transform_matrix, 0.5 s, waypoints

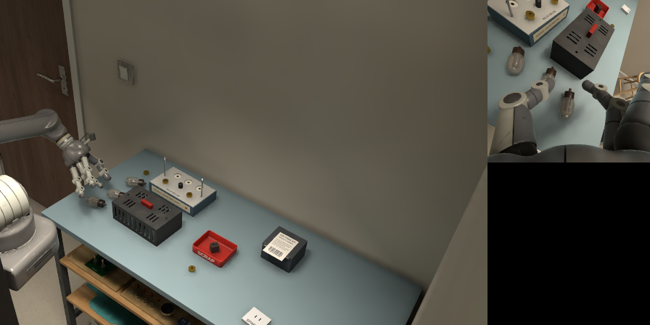R 561 64 111, 1 -76 -65, -93 -24 27, 51, tips 0 -39 176, 30 124 157, 0 36 178, -30 122 159. Base. Camera -629 -861 1272, 77 25 -58, 37 -93 9
matrix: 0.361 -0.932 0.011 0.561 -0.603 -0.242 -0.760 0.064 0.712 0.268 -0.649 0.111; gripper: 0.051; thumb: 0.000 -0.039 0.176; index: 0.030 0.124 0.157; middle: 0.000 0.036 0.178; ring: -0.030 0.122 0.159
base: 0.000 0.000 0.000

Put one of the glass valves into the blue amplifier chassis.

matrix: 0.226 -0.974 0.014 0.524 -0.475 -0.123 -0.871 0.103 0.850 0.190 -0.490 0.080; index: 0.030 0.124 0.158; ring: -0.030 0.126 0.155
base: 0.000 0.000 -0.001
